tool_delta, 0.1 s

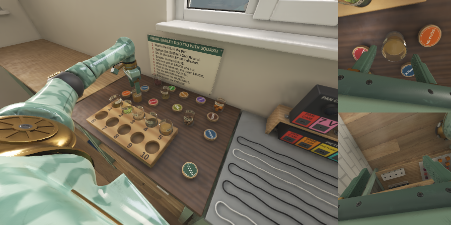R 422 584 -519, 1 100 0, -77 1 64, 110. L -190 402 596, 1 100 0, -58 0 82, 72. Base. Head 40 45. Camera 1312, 0 71 71, 100 0 0

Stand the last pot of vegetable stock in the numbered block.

R500500500 L498500517500500500500 B500500500
